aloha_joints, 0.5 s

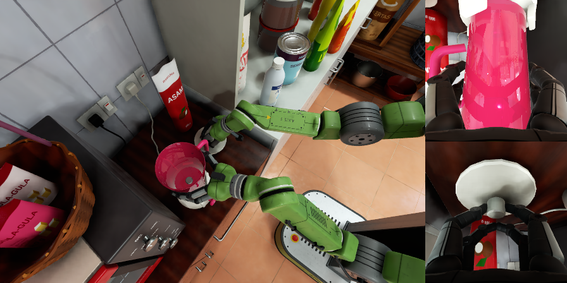R joints -28 48 5 41 154 70 82, 739 122 59, 54 18 -82, -31 95 0, 24, tips 19 -19 146, 18 21 146, -18 5 141, -18 -5 141. L joints 8 -14 41 99 152 71 78, 636 313 221, 88 26 -40, -29 96 0, 104, tips 18 61 148, 18 -59 147, -18 -62 147, -18 64 147. Torso joints 702. Camera 447 388 777, 32 -32 -89, -79 -61 -6
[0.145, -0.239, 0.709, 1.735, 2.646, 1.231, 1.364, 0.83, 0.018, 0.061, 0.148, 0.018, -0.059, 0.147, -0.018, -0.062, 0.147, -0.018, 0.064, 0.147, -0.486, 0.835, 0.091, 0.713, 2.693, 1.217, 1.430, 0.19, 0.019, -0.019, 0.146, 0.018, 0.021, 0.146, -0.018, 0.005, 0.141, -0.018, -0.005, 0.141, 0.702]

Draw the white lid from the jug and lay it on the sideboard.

[0.145, -0.240, 0.707, 1.736, 2.647, 1.228, 1.365, 0.71, 0.018, 0.021, 0.146, 0.018, 0.002, 0.137, -0.018, 0.002, 0.137, -0.018, -0.003, 0.136, -0.485, 0.849, 0.062, 0.686, 2.708, 1.163, 1.453, 0.09, 0.019, -0.021, 0.146, 0.018, 0.021, 0.147, -0.018, 0.005, 0.142, -0.018, -0.005, 0.142, 0.702]
